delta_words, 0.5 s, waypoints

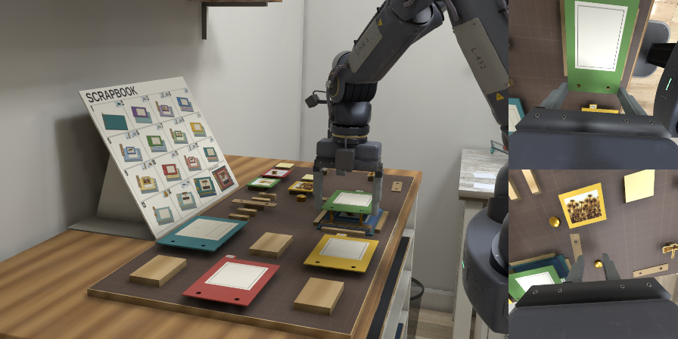R 206 294 1314, 0 100 0, 47 0 88, 34. L 175 312 1075, 0 100 0, 94 0 -33, 94. Base. Camera 374, 0 22 97, 100 -1 0

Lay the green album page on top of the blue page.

L down 6 tipaway 0 close 10 B500500500
